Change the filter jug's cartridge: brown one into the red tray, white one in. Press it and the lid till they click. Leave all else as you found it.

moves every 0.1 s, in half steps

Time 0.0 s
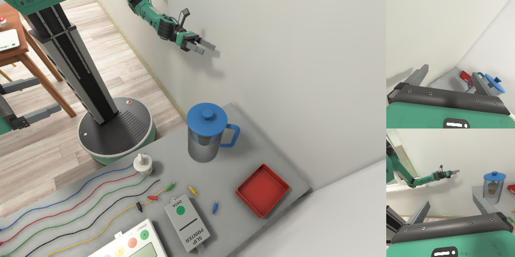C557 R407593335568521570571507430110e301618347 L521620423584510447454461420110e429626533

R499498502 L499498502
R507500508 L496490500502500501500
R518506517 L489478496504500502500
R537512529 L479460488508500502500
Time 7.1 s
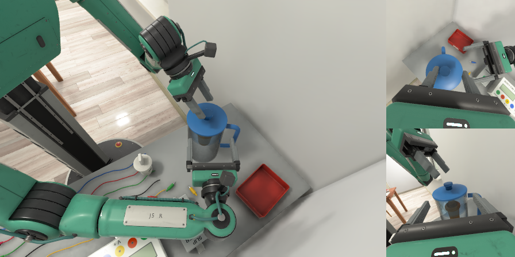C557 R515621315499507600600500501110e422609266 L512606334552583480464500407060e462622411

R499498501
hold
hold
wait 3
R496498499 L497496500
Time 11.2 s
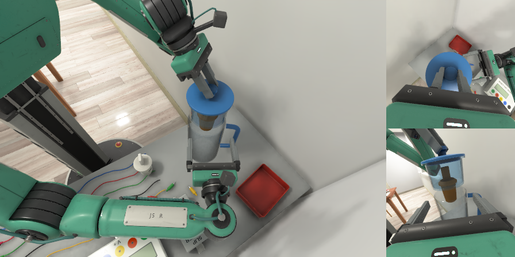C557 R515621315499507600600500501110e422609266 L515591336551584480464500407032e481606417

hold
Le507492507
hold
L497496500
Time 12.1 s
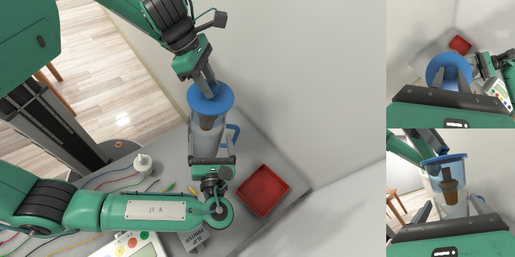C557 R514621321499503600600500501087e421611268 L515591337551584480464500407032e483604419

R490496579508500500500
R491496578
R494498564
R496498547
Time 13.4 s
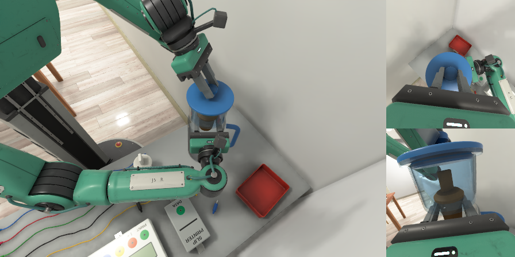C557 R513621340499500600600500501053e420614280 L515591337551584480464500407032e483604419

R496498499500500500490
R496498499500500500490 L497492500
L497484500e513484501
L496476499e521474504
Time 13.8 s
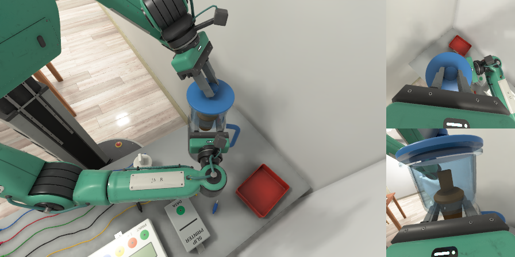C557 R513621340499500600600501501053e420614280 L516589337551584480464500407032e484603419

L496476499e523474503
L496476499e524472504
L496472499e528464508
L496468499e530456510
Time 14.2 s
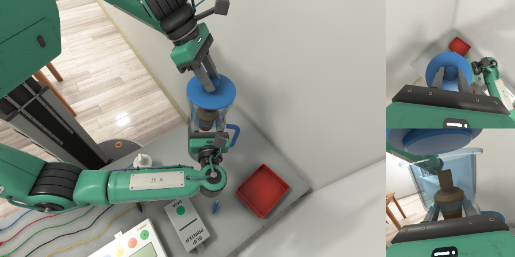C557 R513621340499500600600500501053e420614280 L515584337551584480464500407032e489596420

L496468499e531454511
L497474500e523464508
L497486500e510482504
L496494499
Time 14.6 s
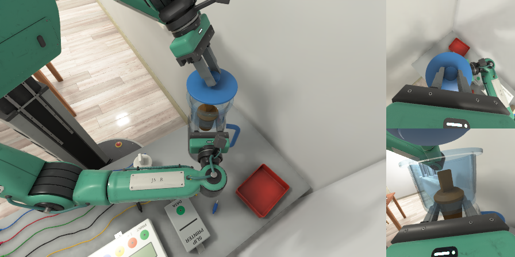C557 R513621340499500600600500501053e420614280 L516580337551584480464500407032e493589422

hold
hold
L507500513e505484527
L520502531500498500500e506466559
L537506556e501448593
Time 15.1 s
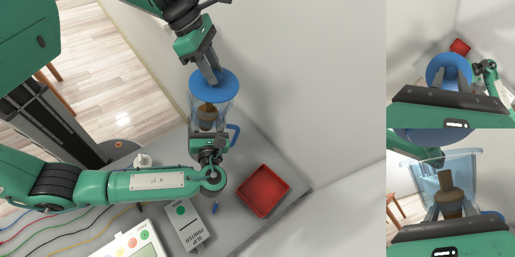C557 R513621339499500600600500501053e420614280 L517581338551584480464500407032e494585428

L549510573500496500500e487454602
L559514583500494500500
L560516584500494500500
L558524581500496500500
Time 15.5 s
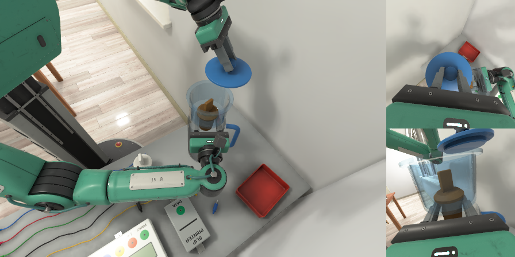C557 R513621340499500600600500501053e420614280 L530584356552584482468499405032e489578449

L552538573501494499500
L537564556501494499500e460508550
L523588536500494500500e459532530
L513602521500494500500e462538519
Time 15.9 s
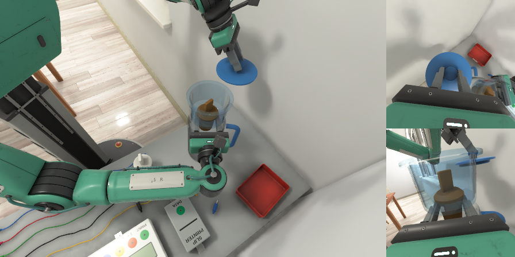C557 R513621340499500600600500501053e420614280 L539598369552584484471500404032e480579461

L507604515501494499500e468532513
L504604513e472530509
L503604511500496500500
L502606507500494500500
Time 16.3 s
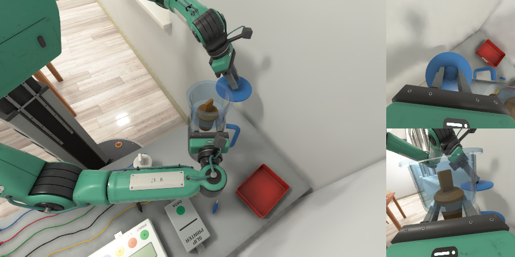C557 R513621340499500600600500501053e420614280 L542621372553584486475500403032e474585464

L497604503500494500500
L496606499500494500500
L496606499
L494604500499496499500
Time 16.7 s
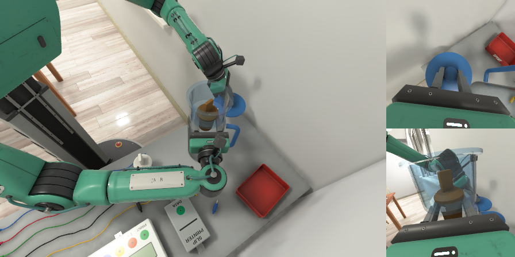C557 R513621340499500600600500501053e420614280 L542644372553584488478500402032e469593461

L496602501499494499500
L494596500500494500500e478544471
L496584499e481540471
L496560499501498499500
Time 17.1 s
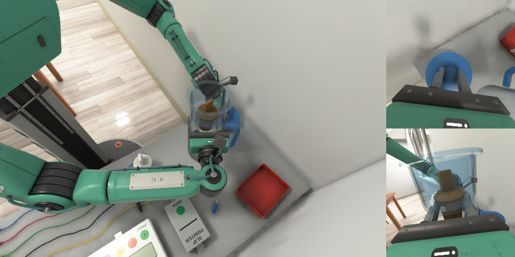C557 R513621340499500600600500501053e420614280 L542666373553584490482500402032e465601456

L497538500501498499500
L497524500500498500500
L497518500
L496508499
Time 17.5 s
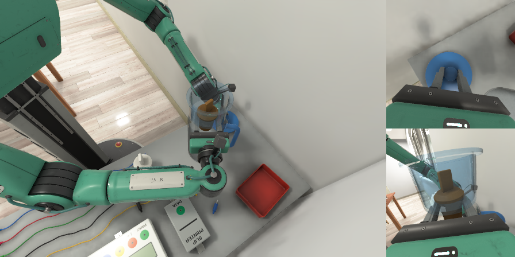C557 R513621340499500600600500501053e420614280 L542673373554584491483500401032e464604454

hold
hold
L496502499
L496502499500500500518
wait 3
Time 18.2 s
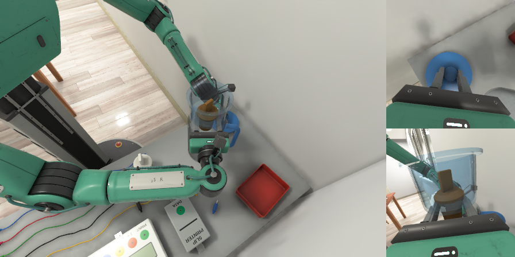C557 R513621340499500600600500501053e420614280 L542673373554583491483500402032e463604454

hold
hold
hold
hold
L497494500
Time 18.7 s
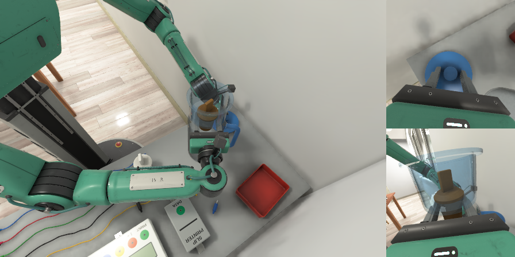C557 R513621340499500600600500501053e420614280 L542673373554584491483500402050e463604454

L497476500
L499452499
L499424499
L500404500500500503500
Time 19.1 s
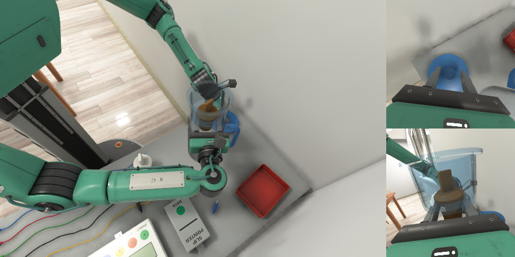C557 R513621340499500600600500501053e420614280 L542664373554584491483500402050e465601456

L499394501500496506500
L497390500497490509500
L494394500495482517500e527478495
L494396500493476524500
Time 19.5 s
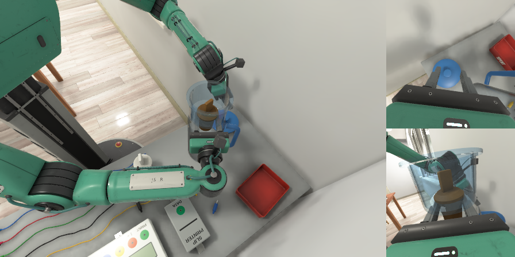C557 R513621340499500600600500501053e420614280 L541642373549587492490497401050e470594459

L493402499493474527500
L491404497493474527486
L487402493493474527500
L484400487495474526500
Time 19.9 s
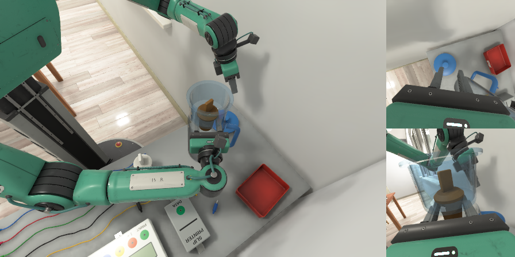C557 R513621340499500600600500501053e420614280 L540624373534594495508492401036e478590454

L480400478495474526500e548478454
L474406469493474527500e555456461
L467410459493474527500e559436468
L461420454495474528500e555432470
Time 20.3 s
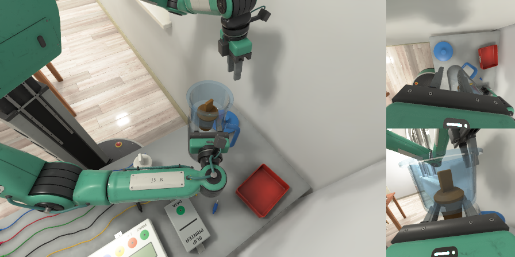C557 R513621340499500600600500501053e420614280 L536604368517598495528490405036e488581447

L453436443495474528500e549436467
L445456430493474527500e542446463
L441476420493474527500e536456460
L438490414492474528500e532460459
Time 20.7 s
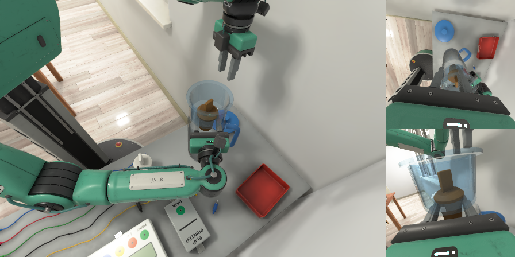C557 R513621340499500600600500501053e420614280 L524592353496600491550494414036e498569439

L441496420492476526500e525474460
L448498433493478521500e515498459
L463498452496486513500e508510466
L477498472497492509500
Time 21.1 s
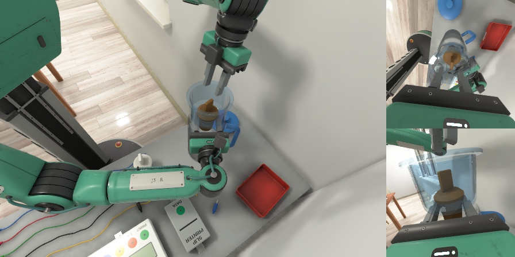C557 R513621340499500600600500501053e420614280 L515592339483597485563500422036e501567432

L489498486
L493498493499498501500
hold
hold
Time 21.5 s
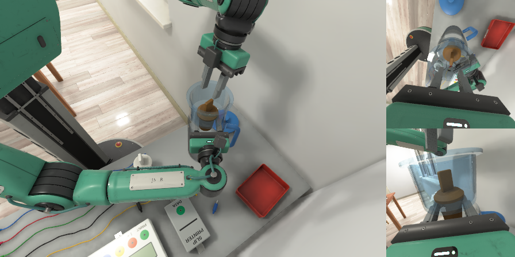C557 R513621340499500600600500501053e420614280 L513592337481597484565500424036e502567431

hold
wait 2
L499514499500498500500
L499530499500496500500
L499542499500494500500
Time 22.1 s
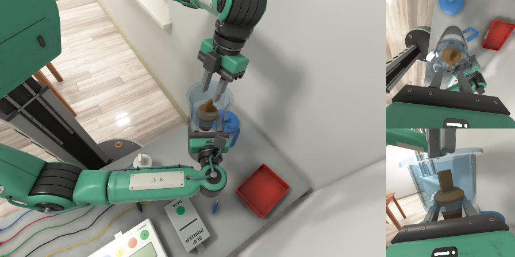C557 R513621340499500600600500501053e420614280 L514596337481597484566500425036e501569431

L496546499500494500500
L496542499
L496536499
L499528499
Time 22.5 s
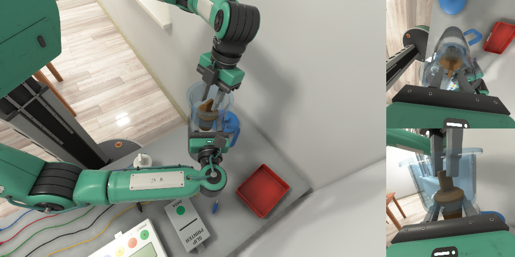C557 R513621340499500600600500501053e420614280 L514605336481597483567500426036e499573432

L497524500
hold
L497502500
hold
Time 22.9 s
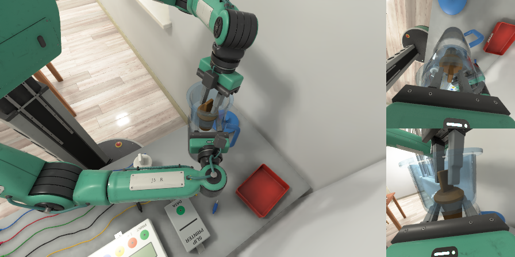C557 R513621340499500600600500501053e420614280 L514608337481597483567500426036e498574433

L497498497500500500464
hold
hold
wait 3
R496496499501500499517
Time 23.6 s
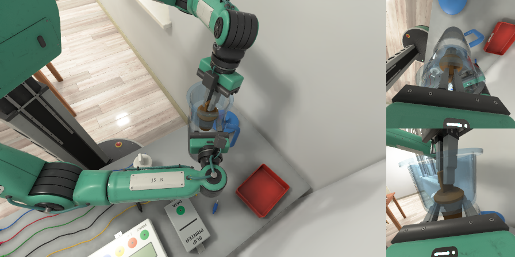C557 R513621340499500600600500501053e420614280 L514608337481597484567501426010e498574433

hold
hold
hold
L497498500
hold
